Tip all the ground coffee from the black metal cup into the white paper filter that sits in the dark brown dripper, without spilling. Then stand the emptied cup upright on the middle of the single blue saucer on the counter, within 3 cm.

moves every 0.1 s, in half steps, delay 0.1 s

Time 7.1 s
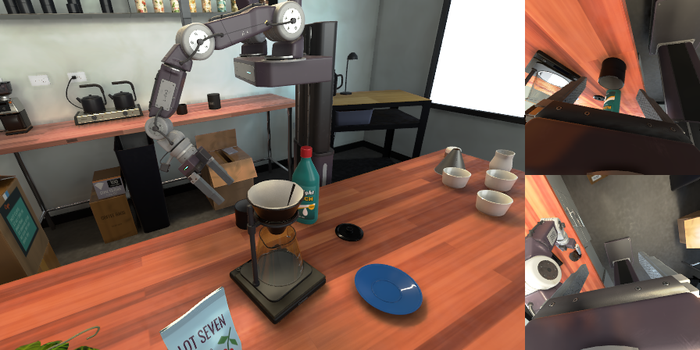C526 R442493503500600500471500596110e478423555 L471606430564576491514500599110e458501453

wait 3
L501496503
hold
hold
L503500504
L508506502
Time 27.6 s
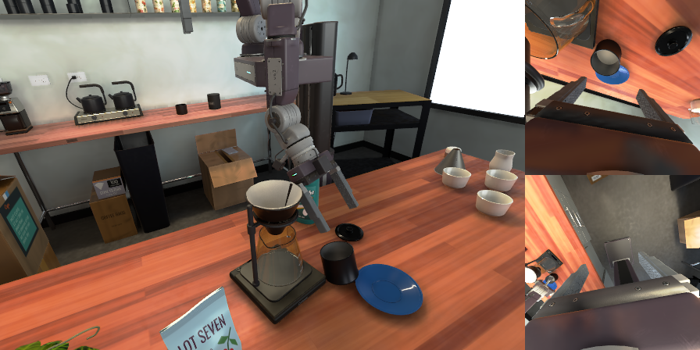C526 R442493503500600500471500596110e478423555 L545598378545579458571496570110e515481416

L513506511512474513500
L512506508511474514500
L511506505510474516500
L508506506507476517500
L506504505507476517500
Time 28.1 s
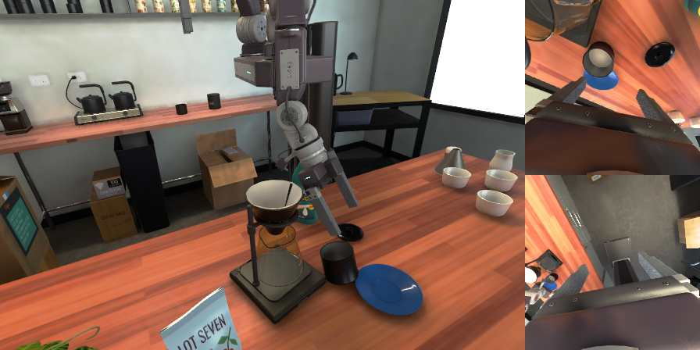C526 R442493503500600500471500596110e478423555 L548600379543587476555496583110e519480416

L505504503506478519500
L504506502504478518500
L503506504503478517500
L504506502503480517500
L503506499502480519500
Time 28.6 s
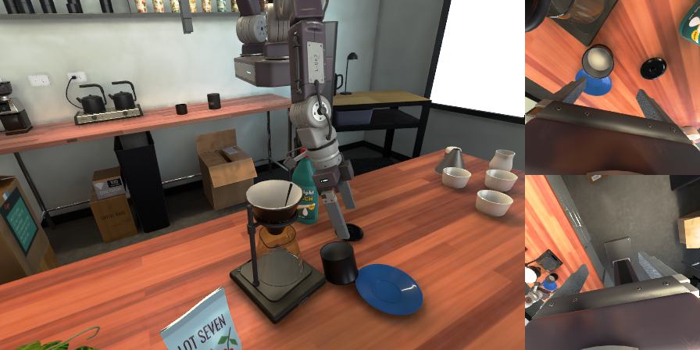C526 R442493503500600500471500596110e478423555 L549602380532594488537499593110e525480416

L500506500501480521500
L500506500500478522500
L501506498499478524500
L501508498499478524500
L499508497496478525500
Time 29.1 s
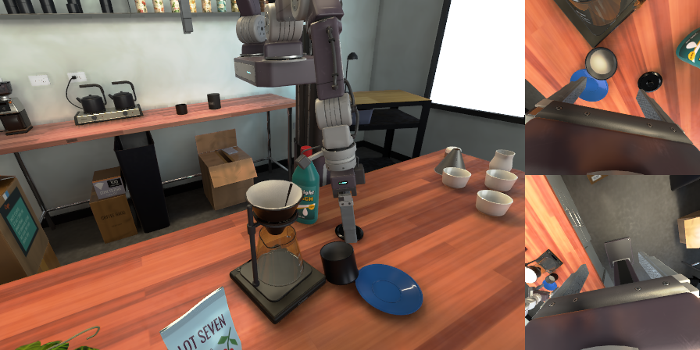C526 R442493503500600500471500596110e478423555 L550604378516599494519503598110e533483417

L499506497496480527500
L497506496493480528500
L497506496493480528500
L497506496490480529500
L496504496490482529500
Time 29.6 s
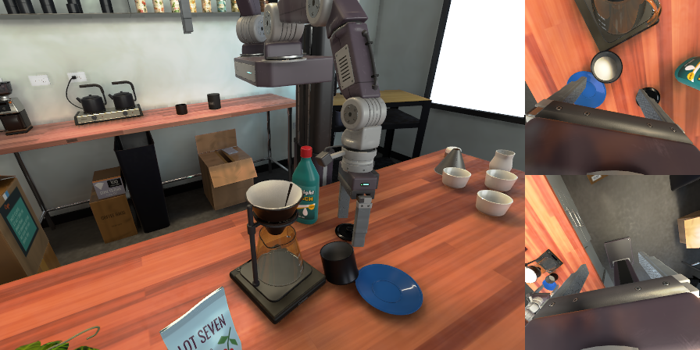C526 R442493503500600500471500596110e478423555 L550606377492599490497510599110e544487420

L496504496487482530500
L495502497486484529500
L494502499485484530500
L494500499483484530500
L494498499485488526500
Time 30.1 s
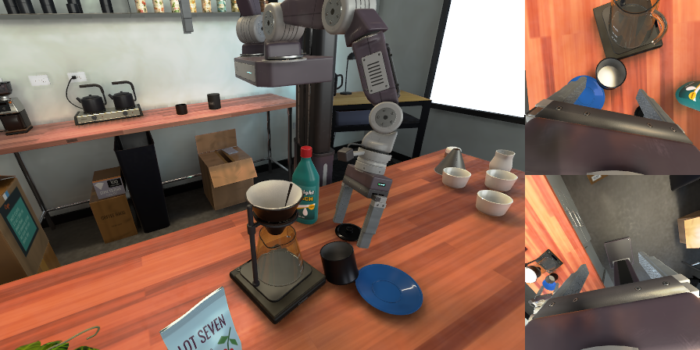C526 R442493503500600500471500596110e478423555 L549608376471593478480517596110e552491423

L494496499487490521500
L496496500490492515500
L496498503493496510500
hold
hold
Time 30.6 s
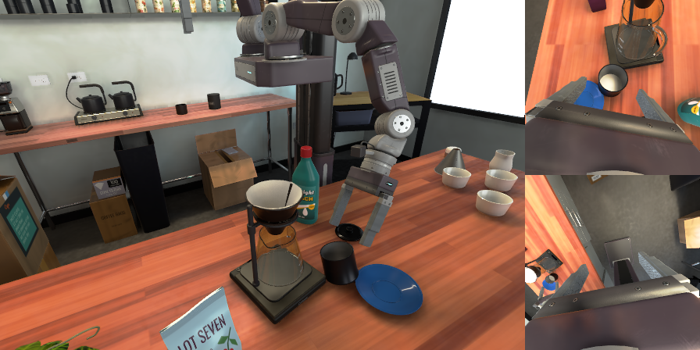C526 R442493503500600500471500596110e478423555 L548608375459584466468522592110e559495427

hold
L494506499
L489516495
L481532488
L475544483
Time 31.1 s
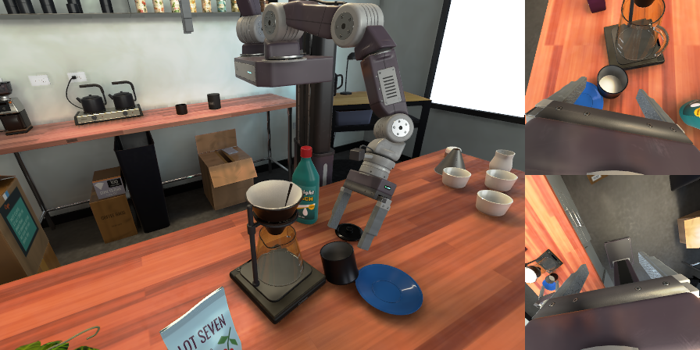C526 R442493503500600500471500596110e478423555 L547610374458584465468522592110e558497427

L471548481
L474546480
L479538485
L483528489
L487518494
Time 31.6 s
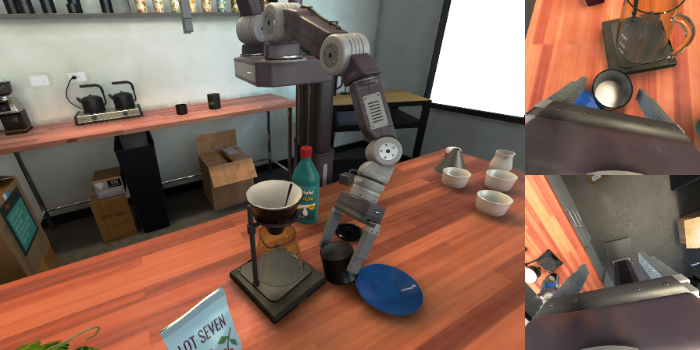C526 R442493503500600500471500596110e478423555 L540623369458584466469522592110e551514427

L493510496
hold
hold
hold
L499498502500500500460
L499498502500500500460
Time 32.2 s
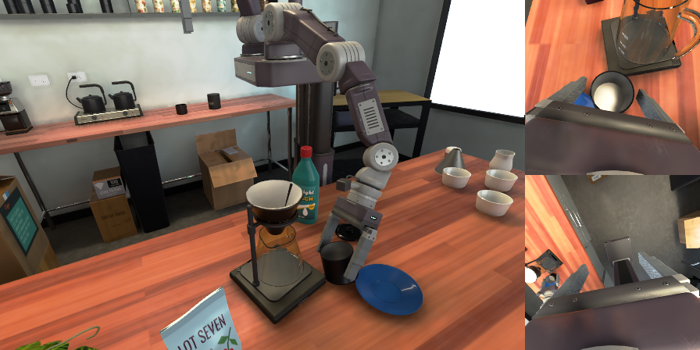C526 R442493503500600500471500596110e478423555 L539624369458584466468522592110e550516428

L499498502500500500460
L499498502500500500460
L499498502500500500490
L498498504500500500490
L498498504500500500490
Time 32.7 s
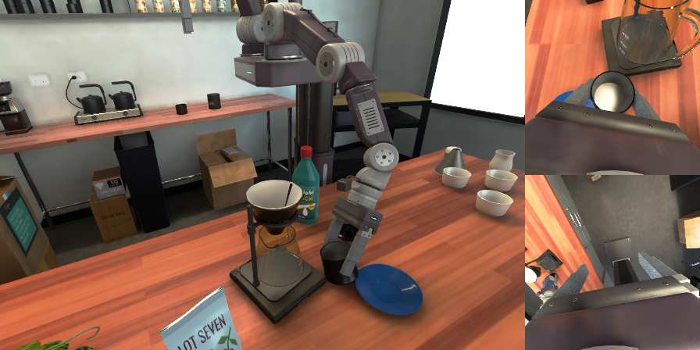C526 R442493503500600500471500596110e478423555 L540624369458584466468522592078e550517428

hold
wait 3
L499494502500496500500
L499492502499492502500
L500486500498488504500
L503480499500482504500
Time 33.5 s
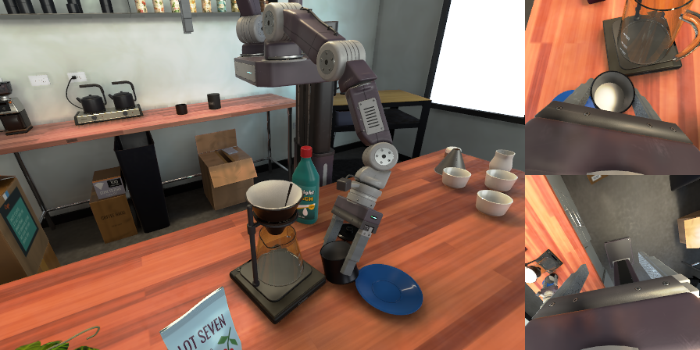C526 R442493503500600500471500596110e478423555 L540624369459584465466522591078e550515427

L510476494501474507500
L515474492501470507500
L521476488501466507500
L525480486502464510500
L530484484502464510500
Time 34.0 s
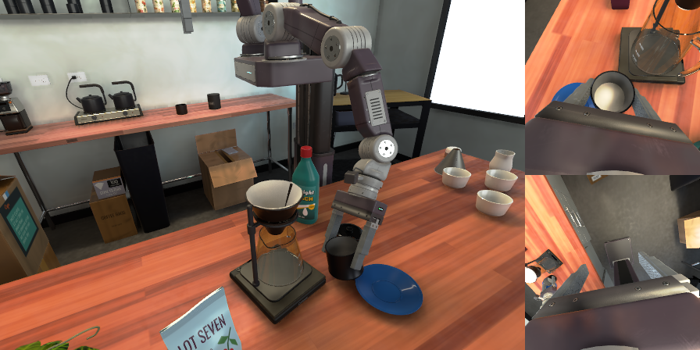C526 R442493503500600500471500596110e478423555 L543619366463582456444519581078e552508426

L532486480500466509500
L536490478500466509500
L538494479500464509500
L539496479501464507500
L538498477501464507500
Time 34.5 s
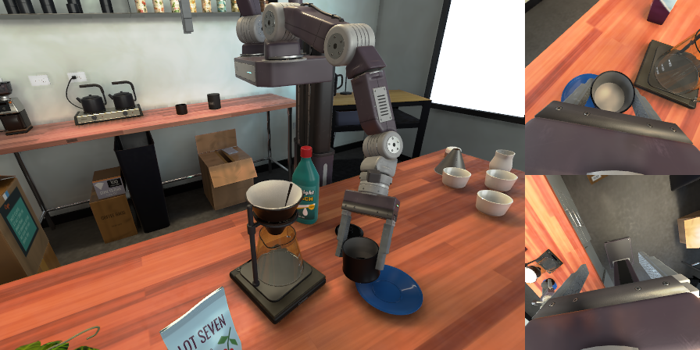C526 R442493503500600500471500596110e478423555 L552616361472580446420512559078e554507427

L538500479501464507500
L535502479500464509500
L531504482500466509500
L529504483501466507500
L523506489500470504500
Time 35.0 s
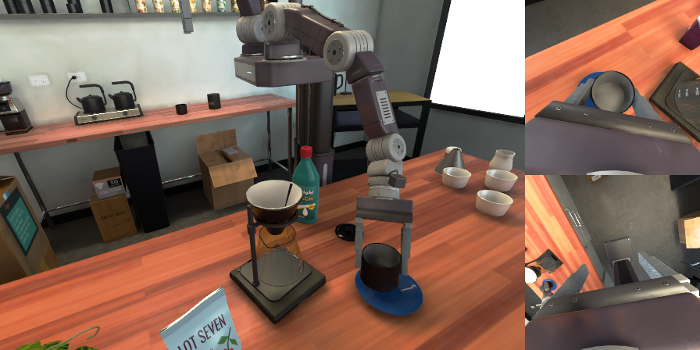C526 R442493503500600500471500596110e478423555 L562617355484578440405504531078e554511428

L516504490500476504500
L509502496500484504500
L504500500499490502500
hold
L499498502500498500500
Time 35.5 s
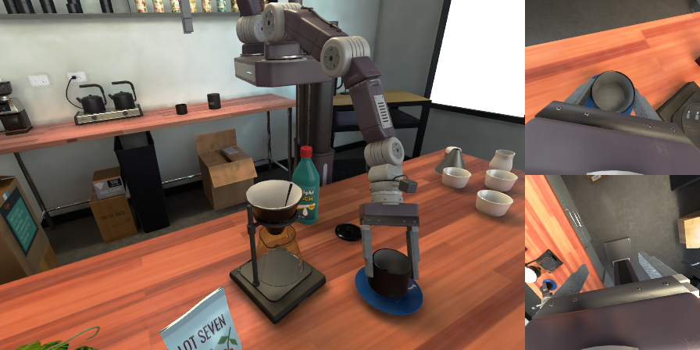C526 R442493503500600500471500596110e478423555 L566619352493578438401500512078e553514428

hold
hold
hold
L498500504
L498506504
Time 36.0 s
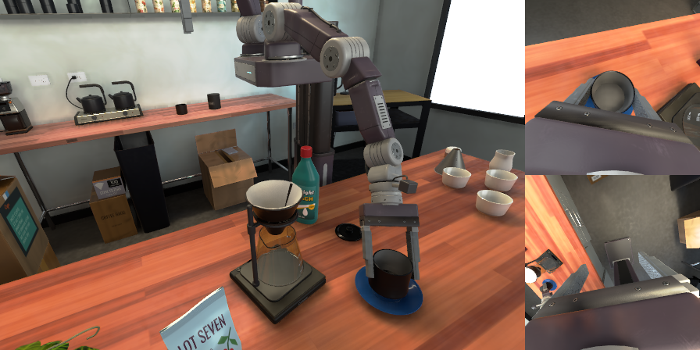C526 R442493503500600500471500596110e478423555 L566619352493578438401500511078e552514428

L499516502
L501522503
L501520503
L501512503
L498504504
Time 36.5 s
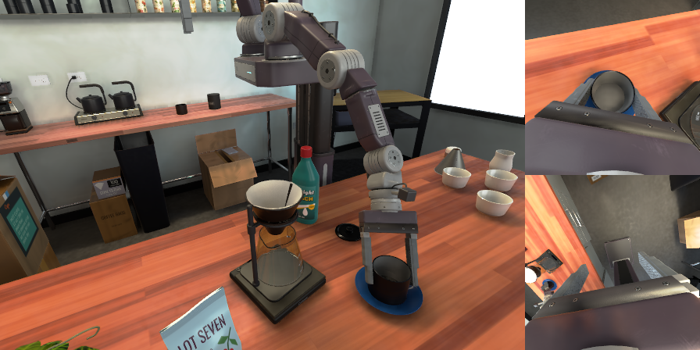C526 R442493503500600500471500596110e478423555 L566624352493578438401500511078e551521430

L498500504
hold
hold
hold
L498500504500500500532
hold
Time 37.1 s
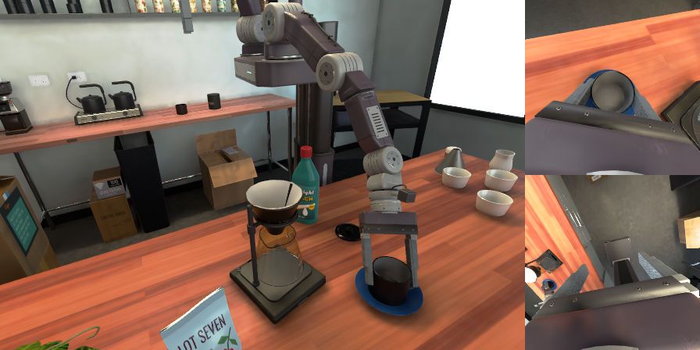C526 R442493503500600500471500596110e478423555 L566624352493578438401500511078e551523431

hold
hold
hold
hold
L497490505
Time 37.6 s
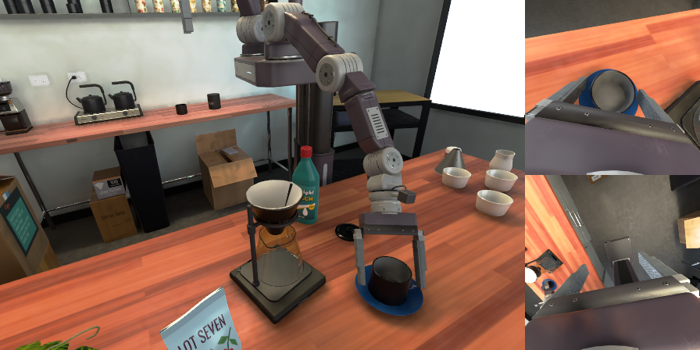C526 R442493503500600500471500596110e478423555 L566625352493578438401500511110e551523431

L497482510
L499464520
L502444532
L504424542
L502412546
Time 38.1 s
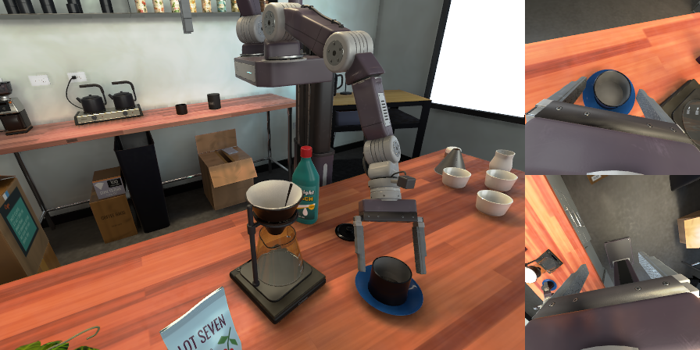C526 R442493503500600500471500596110e478423555 L567617357494578438401500511110e554511428

L501410543
L499416538
L499432529
L497452519
L497474510
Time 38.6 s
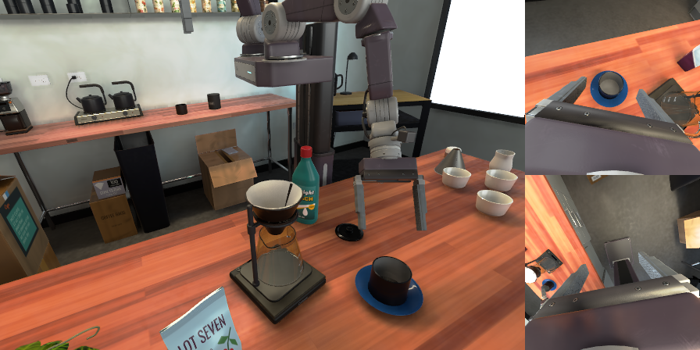C526 R442493503500600500471500596110e478423555 L568597366494578438401500511110e559485427

L497488505
hold
hold
hold
hold
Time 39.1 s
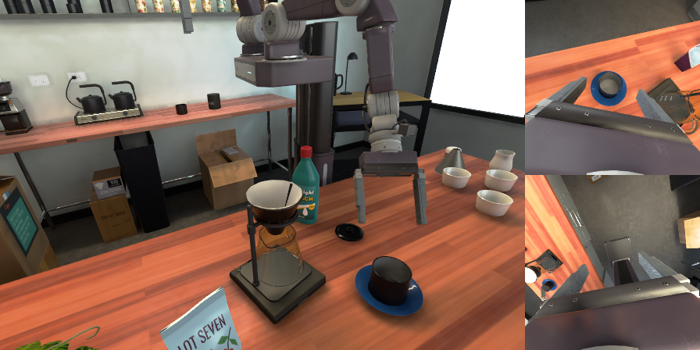C526 R442493503500600500471500596110e478423555 L568594366493578438401500511110e560481428

hold
hold
hold
hold
hold
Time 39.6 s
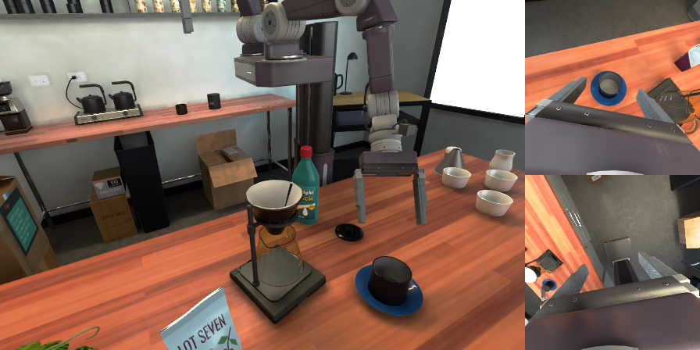C526 R442493503500600500471500596110e478423555 L568594366493578438401500511110e560481428

done
